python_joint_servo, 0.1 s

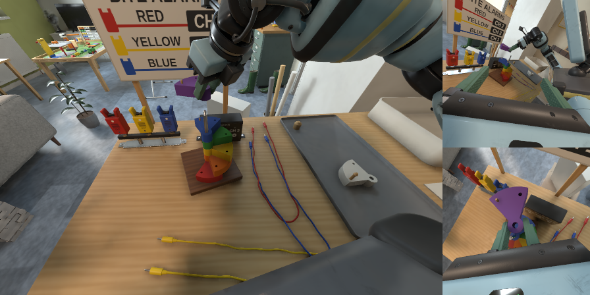R joints 144 34 -85 105 -92 77 46, 559 -73 260, 49 27 -83, 49 -87 0, 29. L joints 30 52 59 134 -46 74 -4, 318 323 328, 46 -88 -7, -86 -46 23, 110. Torso joints 319. Base. Head -15 46. Camera 219 -21 420, 67 -18 -72, -26 -97 0
right.servo_j([2.515, 0.586, -1.477, 1.836, -1.611, 1.345, 0.800])
right.gripper.move(0.029)
left.servo_j([0.520, 0.913, 1.037, 2.337, -0.805, 1.289, -0.072])
left.gripper.move(0.110)
torso.move(0.319)
base.move(0.000, 0.000, 0.000)
head.move(-0.264, 0.804)

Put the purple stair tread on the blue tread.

right.servo_j([2.519, 0.554, -1.462, 1.830, -1.602, 1.345, 0.808])
right.gripper.move(0.000)
left.servo_j([0.520, 0.913, 1.037, 2.337, -0.805, 1.288, -0.071])
head.move(-0.267, 0.803)
